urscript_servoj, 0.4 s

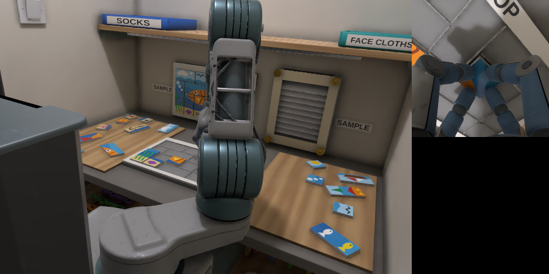R joints 35 -65 16 108 0 56 120, 513 88 50, 0 0 -100, 0 -100 0, 28, tips 0 -24 155, 23 0 155, 0 23 155, -23 0 155. Torso joints 538. Base. Camera -268 -282 455, 83 42 -37, 47 -88 6
servoj([0.6140, -1.1429, 0.2850, 1.8772, 0.0048, 0.9773, 2.0988])
rq_move(211)
set_thumb([0.000, -0.024, 0.155])
set_index([0.023, 0.000, 0.155])
set_middle([0.000, 0.023, 0.155])
set_ring([-0.023, 0.000, 0.155])
set_torso([0.538])
set_base([0.000, 0.000, 0.0000])

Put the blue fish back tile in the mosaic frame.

servoj([0.6162, -1.1458, 0.3005, 1.8930, 0.0043, 0.9464, 2.0989])
rq_move(235)
set_thumb([0.000, -0.019, 0.152])
set_index([0.013, 0.000, 0.150])
set_middle([0.000, 0.014, 0.150])
set_ring([-0.013, 0.000, 0.150])
set_base([0.000, 0.000, 0.0004])
